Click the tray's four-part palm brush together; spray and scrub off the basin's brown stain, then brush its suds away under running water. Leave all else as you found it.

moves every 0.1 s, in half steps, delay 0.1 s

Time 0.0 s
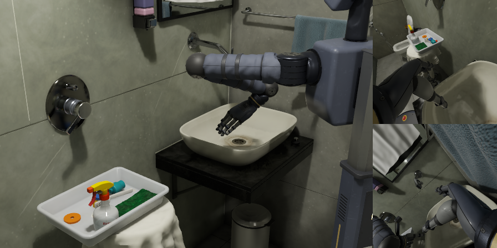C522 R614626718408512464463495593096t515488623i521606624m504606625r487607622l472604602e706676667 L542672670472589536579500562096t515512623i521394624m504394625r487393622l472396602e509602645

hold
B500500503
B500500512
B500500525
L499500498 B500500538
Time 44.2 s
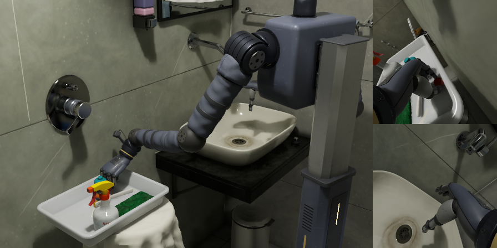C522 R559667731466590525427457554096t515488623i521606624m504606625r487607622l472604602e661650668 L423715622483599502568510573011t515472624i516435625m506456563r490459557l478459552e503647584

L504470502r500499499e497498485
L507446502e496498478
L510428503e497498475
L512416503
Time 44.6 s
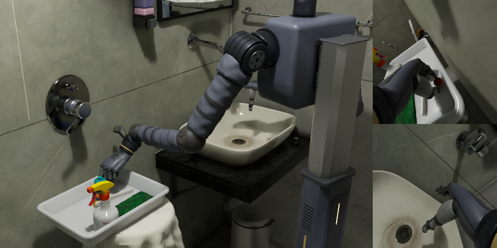C522 R559667731466590525427457554096t515488623i521606624m504606625r487607622l472604602e661650668 L424709622483598502568510573012t515472624i516435625m506455563r490457556l478458551e503647581

L510412500
L505424489500502500500
L496442471498508501500
L484468447497514500500
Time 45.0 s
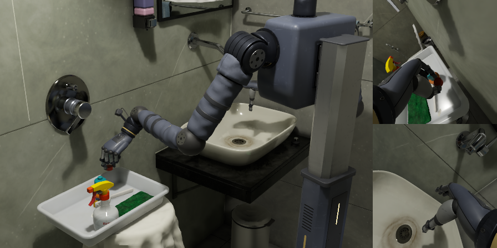C522 R559667731466590525427457554096t515488623i521606624m504606625r487607622l472604602e661650668 L426691622483598503568510573012t515472624i516435625m506455563r490457556l478458551e502646575

L479490434499518498500
L478500436500516500500e497482431
L482502451501512502500
L486502468500508500500
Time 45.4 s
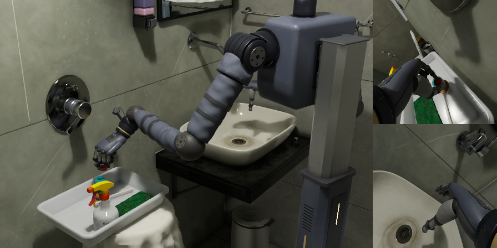C522 R559667731466590525427457554096t515488623i521606624m504606625r487607622l472604602e661650668 L422687609483598503576511564012t515472624i516435625m506455563r490457556l478458551e501643561

L494502482500506500500
L499500491
L499500496
hold
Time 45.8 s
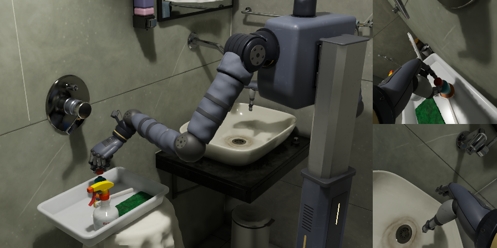C522 R559667731466590525427457554096t515488623i521606624m504606625r487607622l472604602e661650668 L420687604483598504579511561012t515472624i516435625m506455563r490457556l478458551e502642556

hold
hold
L500502500
L500506497
L500508497
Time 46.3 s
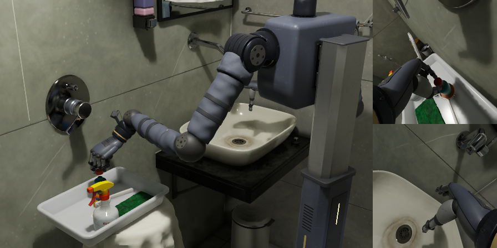C522 R559667731466590525427457554096t515488623i521606624m504606625r487607622l472604602e661650668 L420687604483598504579511561012t515472624i516435625m506455563r490457556l478458551e502642556

L500510497499500498500
L500514497
L500514497
L500514497
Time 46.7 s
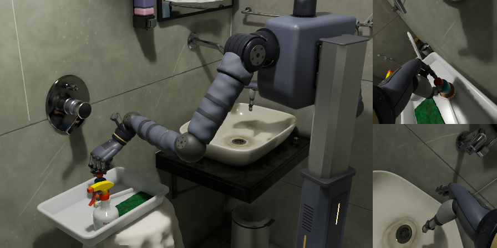C522 R559667731466590525427457554096t515488623i521606624m504606625r487607622l472604602e661650667 L420690603484599504579511561012t515472624i516435625m506455563r490457556l478458551e502642556

L500510500
L500508500
hold
L500502500
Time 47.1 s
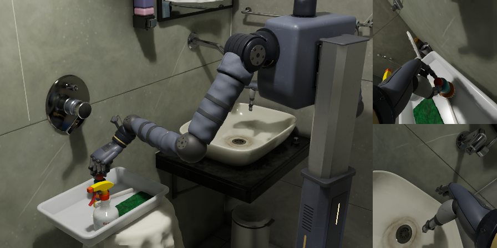C522 R559667731466590525427457554096t515488623i521606624m504606625r487607622l472604602e661650667 L420692603483599504579511561012t515472624i516435625m506455563r490457556l478458551e503642556

hold
hold
hold
hold
Lt501494499i500505499
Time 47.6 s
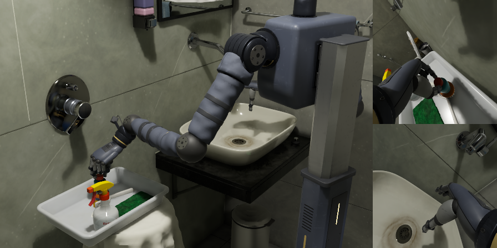C522 R559667731466590525427457554096t515488623i521606624m504606625r487607622l472604602e661650667 L420692603484599504579511561012t515472624i516435625m506455563r490457556l478458551e503642556

Lt501500500i500501500
Lt500501500i500499500
Lt500503500i501497500
Lt500504500i501496500
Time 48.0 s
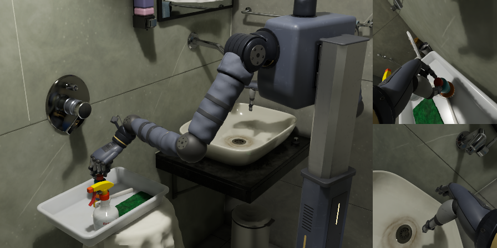C522 R559667731466590525427457554096t515488623i521606624m504606625r487607622l472604602e661650667 L420692603484599504579511561014t515474625i515434625m506455563r490457556l478458551e503642556

Lt500503500i500497500
Lt500502500m500501503r500501502l500501501
Li499499500m500500506r500501504l500501503
L502500499503500500500t500504500i500495500m500500506r500503505
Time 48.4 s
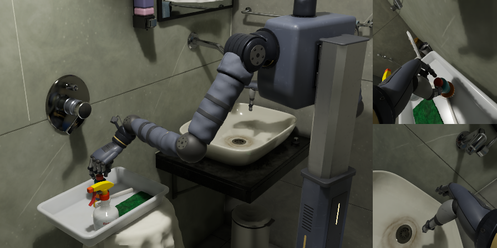C522 R559667731466590525427457554096t515488623i521606624m504606625r487607622l472604602e661650668 L420692603484599504579511561019t515477624i516430625m506456564r490458556l478459551e503642556

L502500499504498502500t500504500i500495500m500500506r500501506l501501505
L505500496508496504500t500506500i500494500m500501505
L506500495513492508500r500499503l500500503
L508500494517490510500t500505500i500495500m500500502r500500502l500500502
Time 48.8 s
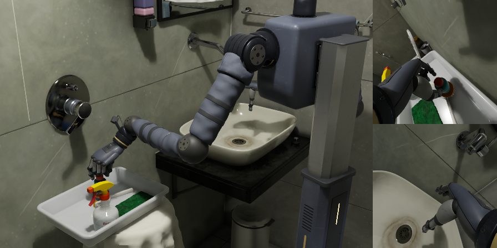C522 R559667731466590525427457554096t515488623i521606624m504606625r487607622l472604602e661650668 L421692603481598508577510563027t515482625i516424625m506457573r490460564l479460557e504643555

L509500491520490510500r500500502
L509502491520490510500t500505500i500495500
L510502493518490511500l501500501e525506484
L508500494518490511500t500505500i500495500
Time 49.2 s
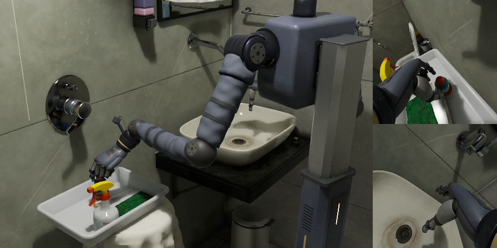C522 R559667731466590525427457554096t515488623i521606624m504606625r487607622l472604602e661650668 L422692602473594520571506570035t515487625i515419625m506456574r490459566l478460559e510645552

L508502494520490510500l500501501
L508506494519490509500t500505500i500496500
L508510494516492508500
L505526496512494506500
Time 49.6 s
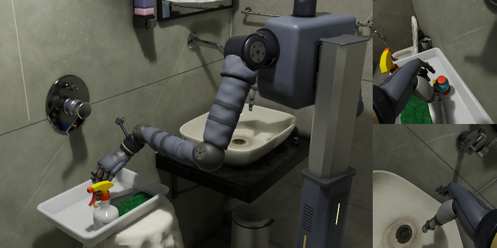C522 R559667731466590525427457554096t515488623i521606624m504606625r487607622l472604602e661650668 L423693601465589529566502575041t515492625i515414625m506456574r490459566l478461560e516646550

L500548500506496505500
L498564504e504510519
L495566506e496508522
L492558506e494508526
